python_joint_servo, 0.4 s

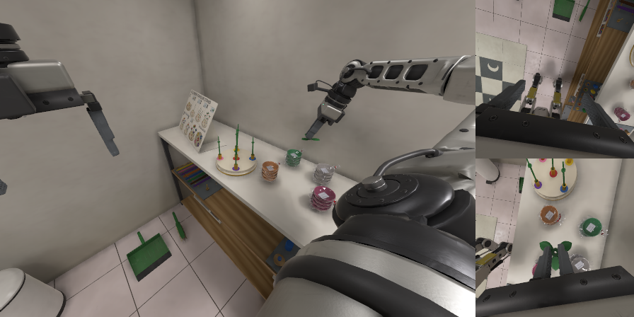R joints 44 118 -55 85 -53 72 -53, 285 -616 249, 32 13 -94, 38 -93 0, 14. L joints 125 9 -95 80 124 -97 71, 403 -14 373, 0 0 -100, 0 -100 0, 110. Torso joints 415. Base. Head -45 35. Camera 101 -62 505, 58 -58 -57, -71 -71 0
right.servo_j([0.760, 2.056, -0.959, 1.480, -0.932, 1.250, -0.929])
right.gripper.move(0.014)
left.servo_j([2.180, 0.160, -1.663, 1.390, 2.161, -1.687, 1.239])
left.gripper.move(0.110)
torso.move(0.415)
base.move(0.000, 0.000, 0.000)
head.move(-0.786, 0.609)

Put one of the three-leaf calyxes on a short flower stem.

right.gripper.move(0.000)
base.move(0.112, 0.000, 0.000)
